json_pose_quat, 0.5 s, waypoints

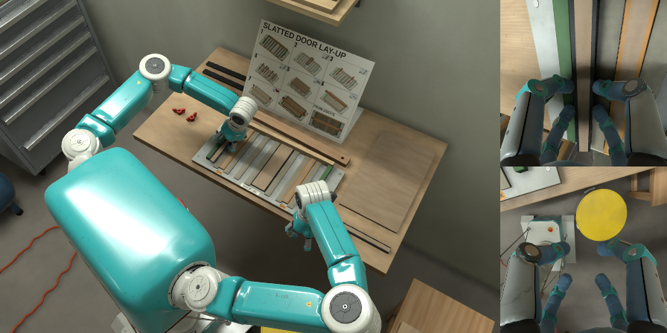R 361 -292 934, 0 -1 -100, -71 -70 1, 45, tips 0 -29 123, 29 0 123, 0 29 123, -29 0 123. L 467 158 838, -8 34 -94, 85 -47 -24, 32, tips 0 22 121, 23 0 122, 0 -23 122, -23 0 121. Base. Camera -52 -552 2005, 36 41 -84, 73 -69 -3
{"right": {"position": [0.361, -0.292, 0.934], "rotation": [0.005, 0.923, -0.385, 0.002], "gripper": 0.045, "thumb": [0.000, -0.029, 0.123], "index": [0.029, 0.000, 0.123], "middle": [0.000, 0.029, 0.123], "ring": [-0.029, 0.000, 0.123]}, "left": {"position": [0.467, 0.158, 0.838], "rotation": [0.171, -0.856, -0.484, -0.052], "gripper": 0.032, "thumb": [0.000, 0.022, 0.121], "index": [0.023, 0.000, 0.122], "middle": [0.000, -0.023, 0.122], "ring": [-0.023, 0.000, 0.121]}, "base": [0.000, 0.000, 0.000]}

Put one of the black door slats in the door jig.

{"right": {"thumb": [0.000, -0.030, 0.123]}, "left": {"rotation": [0.171, -0.856, -0.485, -0.052], "gripper": 0.067, "thumb": [0.000, 0.045, 0.123], "index": [0.036, 0.000, 0.123], "middle": [0.000, -0.036, 0.123], "ring": [-0.044, 0.000, 0.124]}}
